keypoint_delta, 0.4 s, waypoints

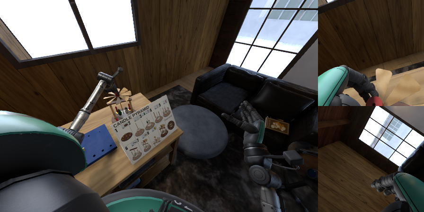R 303 301 295, -46 -16 87, 89 -10 45, 96, tips 15 -12 123, 21 106 124, 4 106 125, -13 107 122, -28 104 102. L -309 453 622, 18 95 25, 75 3 -66, 22, tips 15 -27 124, 24 -65 125, 7 -64 125, -10 -43 56, -22 -42 51. Base. Head 22 43. Camera 736, 0 69 73, 100 0 0

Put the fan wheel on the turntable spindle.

R500500500 L500510500489500510511500490t501483495i499509497m499508497r500501500l501500500
